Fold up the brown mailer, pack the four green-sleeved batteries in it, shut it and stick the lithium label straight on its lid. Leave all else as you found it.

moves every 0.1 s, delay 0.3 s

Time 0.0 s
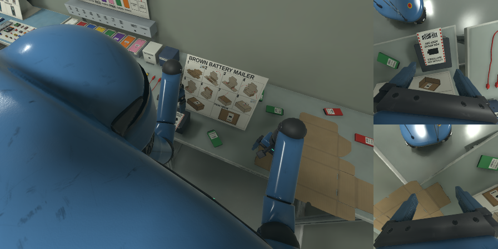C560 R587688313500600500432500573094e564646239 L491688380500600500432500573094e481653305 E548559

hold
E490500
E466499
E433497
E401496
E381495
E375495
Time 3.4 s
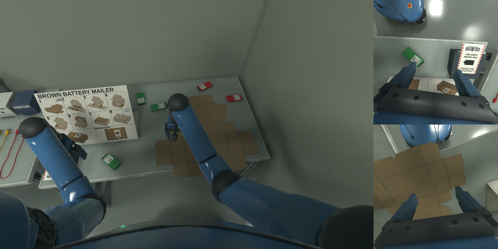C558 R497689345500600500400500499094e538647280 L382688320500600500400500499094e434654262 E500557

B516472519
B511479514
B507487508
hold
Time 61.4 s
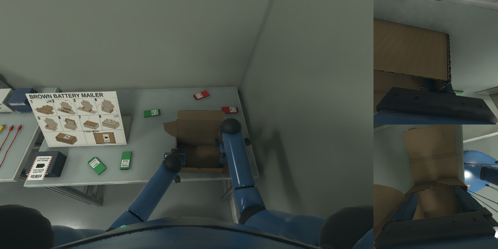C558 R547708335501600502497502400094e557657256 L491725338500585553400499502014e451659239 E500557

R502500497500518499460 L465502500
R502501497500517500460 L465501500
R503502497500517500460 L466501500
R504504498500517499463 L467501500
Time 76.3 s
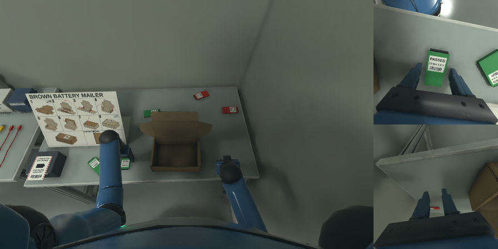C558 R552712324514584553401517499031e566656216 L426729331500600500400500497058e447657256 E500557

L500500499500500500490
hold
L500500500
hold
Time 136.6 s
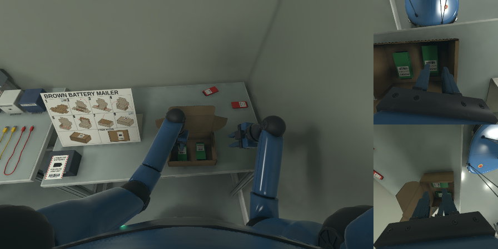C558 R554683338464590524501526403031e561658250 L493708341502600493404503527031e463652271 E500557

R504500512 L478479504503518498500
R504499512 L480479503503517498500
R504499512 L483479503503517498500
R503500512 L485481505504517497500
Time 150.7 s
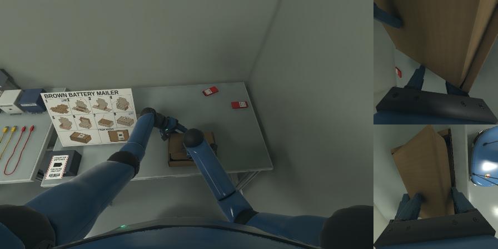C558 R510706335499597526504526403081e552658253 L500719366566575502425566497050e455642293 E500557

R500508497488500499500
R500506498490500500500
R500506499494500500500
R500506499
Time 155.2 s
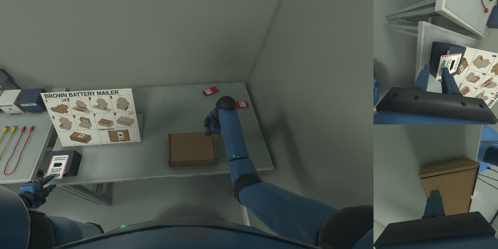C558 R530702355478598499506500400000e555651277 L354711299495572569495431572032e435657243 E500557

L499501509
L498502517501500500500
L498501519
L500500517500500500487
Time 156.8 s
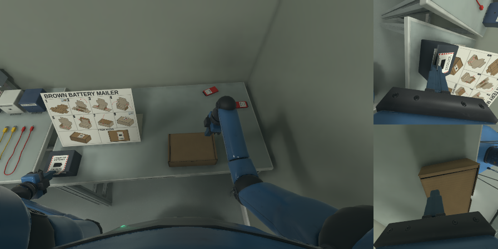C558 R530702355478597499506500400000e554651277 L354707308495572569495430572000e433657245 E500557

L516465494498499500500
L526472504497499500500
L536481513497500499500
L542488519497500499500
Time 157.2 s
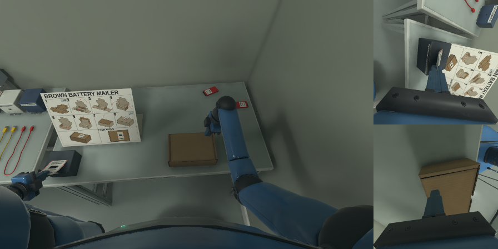C558 R530702355478597499506500400000e554651277 L356694304494573569494431572000e438658243 E500557

L545493523497500499500
L546495523497500499500
L547495522498501499500
L547496522499501499500
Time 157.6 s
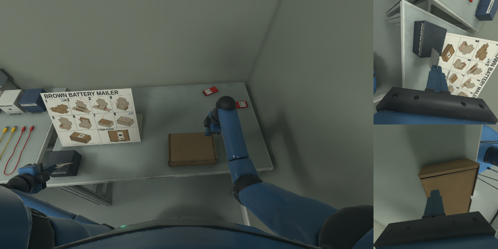C558 R530702355478597499506500400000e554651276 L372686310494576565493435576000e449659240 E500557

L547497521499501500500
L548496520499501500500
L548496519499500500500
L549497518
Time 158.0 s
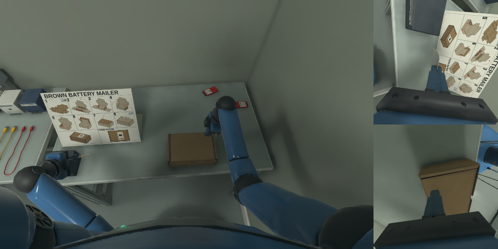C558 R530702355478597499506500400000e554651277 L393684320495578562493438578000e457659234 E500557

L549498516
L549499514
L551500512502501499500
L552500509
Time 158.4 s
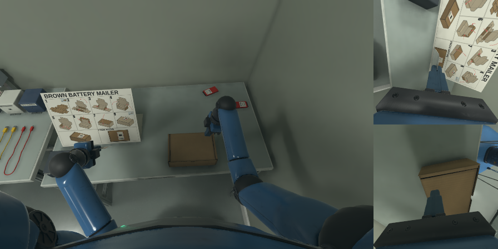C558 R530702355478597499506500400000e554651276 L412683328494579560493439579000e459658228 E500557

L552500506502501499500
L552500505503501499500
L552500505503502500500
L552500505503502500500
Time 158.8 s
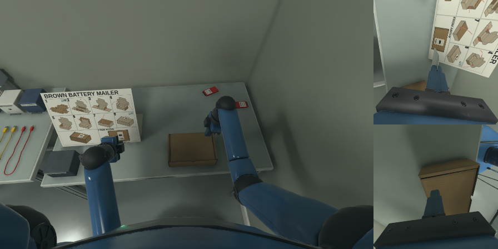C558 R530702355478597499506500400000e554651277 L438683334494578562494438578000e454657221 E500557

L552500506503501500500
L552500507503501500500
L552500509503501500500
L551502509502500500500
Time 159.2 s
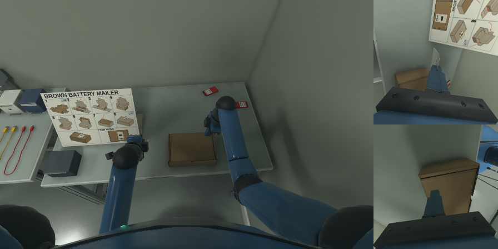C558 R530702355478597499506500400000e554651277 L461683336495575566495434575000e447657222 E500557

L551504508502500499500
L551507507503500499500
L551509505
L550511502502501500500
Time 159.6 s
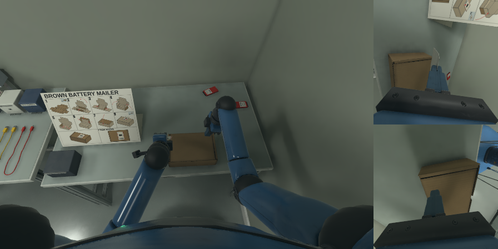C558 R530702355478598499506500400000e554651277 L481683339495573569496431573000e447658231 E500557

L546511501
L529507500501501499500
hold
hold
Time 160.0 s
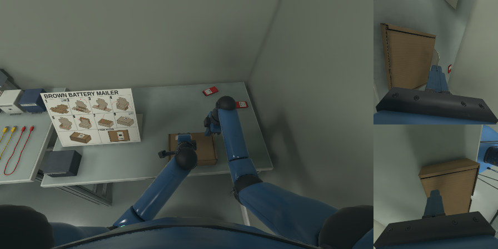C558 R530702355478598499506500400000e554651276 L504687342495570571496428570000e454659242 E500557

hold
hold
hold
R496501500 L500507502
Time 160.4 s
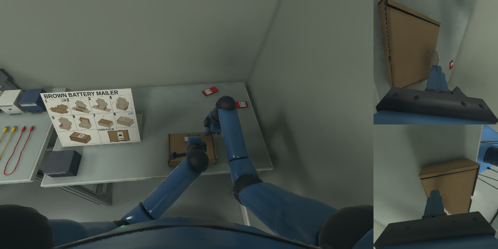C558 R530702355478597499506500400000e554651277 L511689342496569572495428569000e457658244 E500557

R492503500 L500513503499501501500
R491504500 L500515498
R491503500 L500514492498500500500
R490503499 L500516488
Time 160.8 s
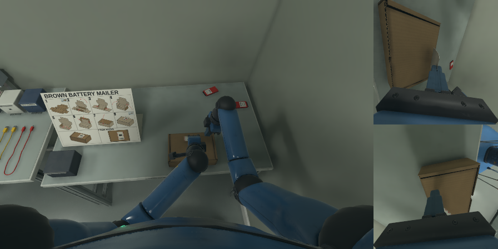C558 R529702355478597499506500400000e554651277 L511690342496569572495428569000e457658244 E500557

R491503499 L500518488498500500500
R491503499 L500519490496500500500
R491503500 L501518493496500499500
R491504500 L501516496
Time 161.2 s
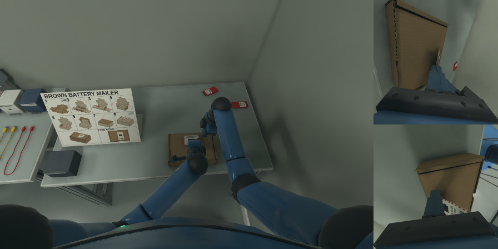C558 R525704355478598499506500400000e553651277 L512697340496571570496430571000e456659243 E500557

R492503499 L500513497499500500500
R495501499 L500506498
hold
hold
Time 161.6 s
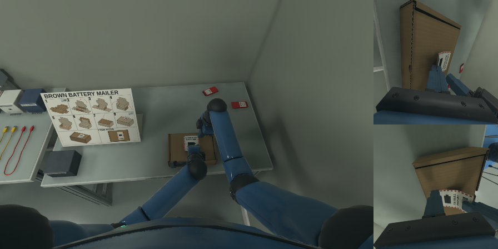C558 R521705354478598499506500400000e551650277 L512706336496574567496433574000e455659242 E500557

L500500500
R500500500
hold
R488502499
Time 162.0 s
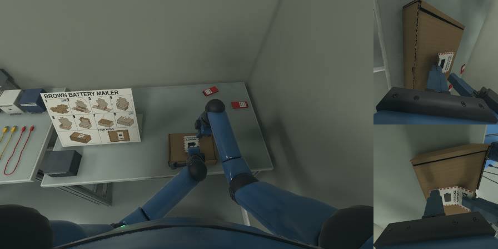C558 R520706354478597499506500400000e551650277 L512707336496574567496433574000e455659242 E500557

R467506499
R465510498 L500499500500500500515
R482513499
R496511500
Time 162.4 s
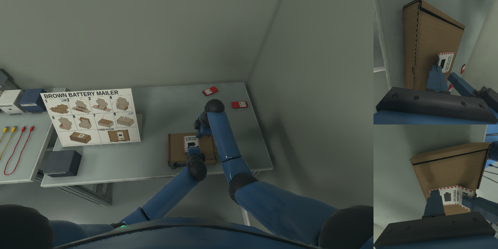C558 R516706354478597499506500400000e548650278 L511707336496574567496433574000e455659242 E500557

R501505500 L500500500
L500495495
L501484487
L498480480
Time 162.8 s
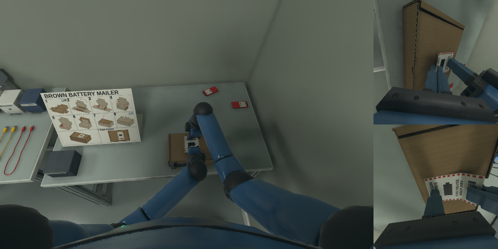C558 R509710354478598499506500400000e547649279 L512707336496574567496433574015e456659243 E500557

L491483476
R501502499 L484486474500500500540
R501496497 L479487472500500500540
R501493488 L477486469500500500540
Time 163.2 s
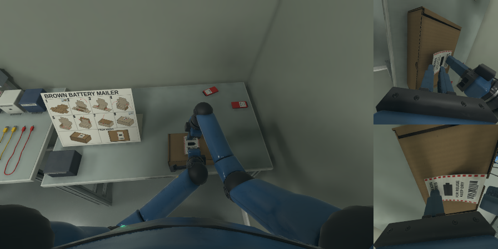C558 R508710354478597499506501400000e546649279 L511700329496574567496433574015e450659238 E500557

R502494475 L476486468500500500540
R502501472 L482489475500500500540
R501509482 L492495488500500501529
R500511494 L498499498
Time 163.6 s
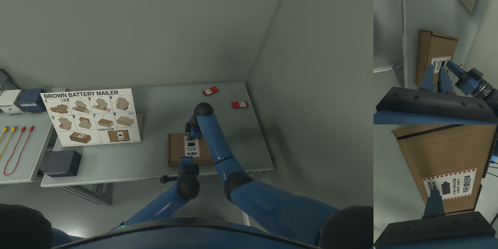C558 R509708351478597499506500400000e547650276 L503695317496574567496433574015e441658230 E500557

R501507500
R501501500
R501495499
R501492490
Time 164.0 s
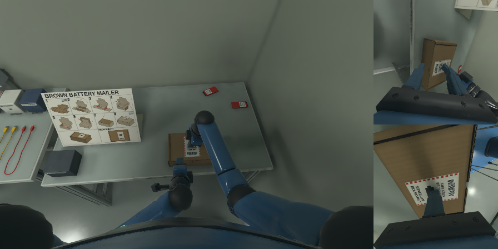C558 R509710344478597499506501400000e549653270 L498692311496574567497433574057e434656228 E500557

R501493475
R501501472
R501510483
R501512494
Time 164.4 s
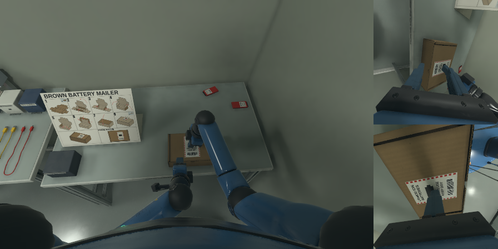C558 R510708340478597499506500400000e550655263 L498692310496574567497433574057e434656227 E500557

R500507499
hold
hold
hold
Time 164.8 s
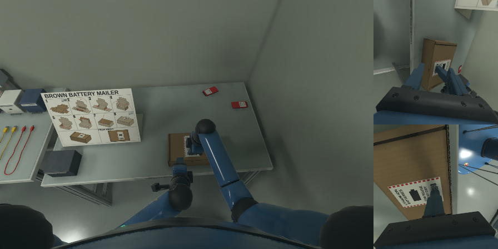C558 R510711335478597500506501400000e551656261 L498692311496574567497433574057e434656228 E500557

R501491499500500501540
R504478496499500501540
R511475490500500500540
R518480481500500500540
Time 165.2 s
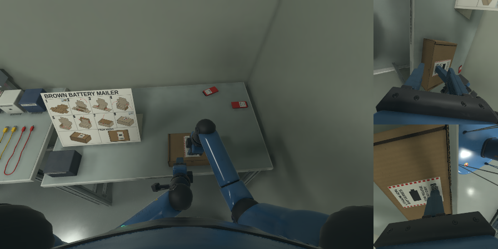C558 R510710334478598499506500400000e552656260 L498692311496574567497433574057e434657228 E500557

R524481474500500500540
R528480470
R529480469
R526482472
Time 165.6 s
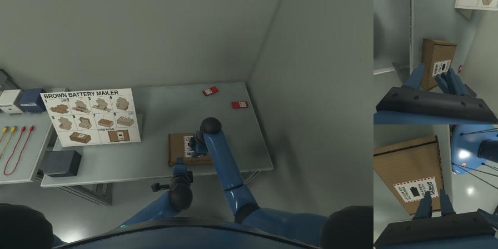C558 R516700327477597499506500400038e555658251 L498692311496574567497433574057e434656227 E500557

R516489483 L500500500
hold
hold
hold
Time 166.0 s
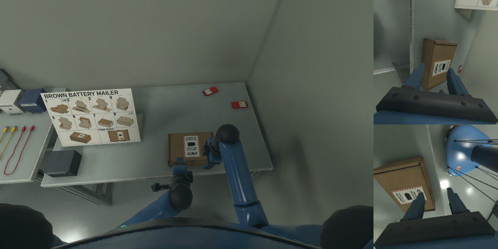C558 R527692315477597500506501400056e559659241 L498692311496574567497433574057e434656228 E500557

hold
hold
hold
hold
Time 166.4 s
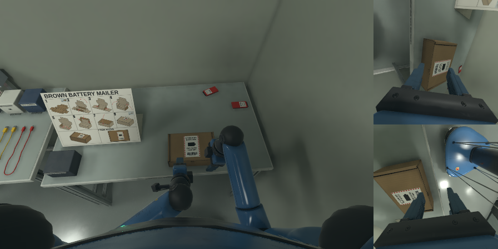C558 R528692315477597499506500400056e559659241 L498692311496574567497433574057e434656227 E500557

hold
hold
hold
hold
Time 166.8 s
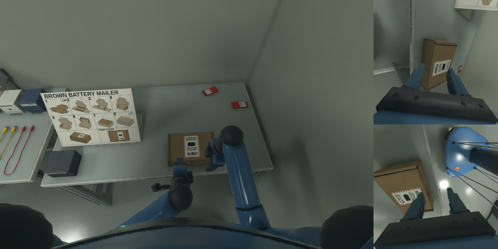C558 R528692315477597499506500400056e559659241 L498692311496574567497433574057e434656228 E500557

hold
hold
hold
hold
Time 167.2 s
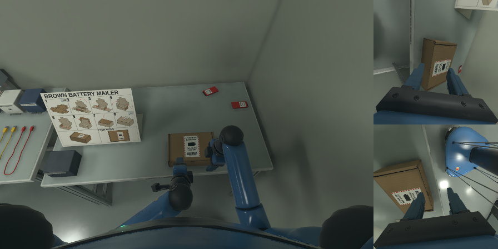C558 R528692315477597499506500400056e559659241 L498692311496574567497433574057e434656227 E500557

hold
hold
hold
hold
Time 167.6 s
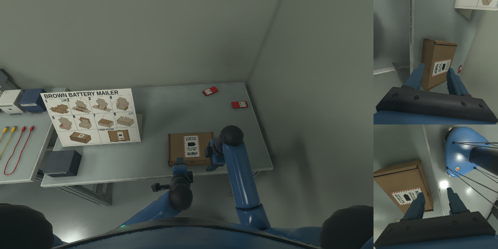C558 R528692315477597499506500400056e559659241 L498692311496574567497433574057e434656228 E500557

done
